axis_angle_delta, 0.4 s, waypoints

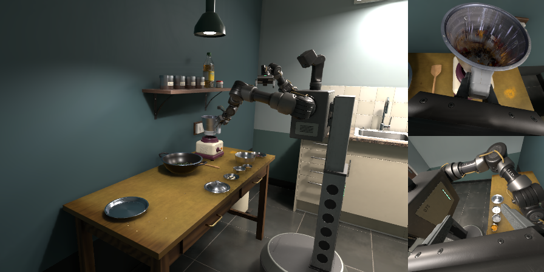R 400 -127 580, -27 83 -49, 95 30 -2, 110. L 729 -40 266, 69 -20 -69, -27 -96 0, 23. Camera -174 1601 612, 51 -83 -22, -85 -53 2

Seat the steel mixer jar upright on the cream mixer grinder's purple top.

left position: 0.0 0.0 -2.0; rotation: 0.92 0.02 0.40 0.9; gripper: 0.0
